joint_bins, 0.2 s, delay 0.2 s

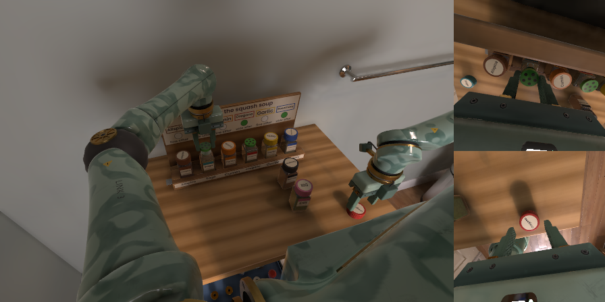R joints 98 57 -127 134 -136 77 -120, 305 -242 53, -1 0 -100, 0 -100 0, 59. L joints 85 18 -83 61 114 -108 77, 586 134 132, 0 0 -100, 0 -100 0, 36. Torso joints 374. Base. Camera 60 209 609, 70 -19 -69, -28 -96 -2

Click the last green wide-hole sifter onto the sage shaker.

128 128 128 128 128 128 128 138 124 128 129 127 123 134 124 58 128 128 128 128
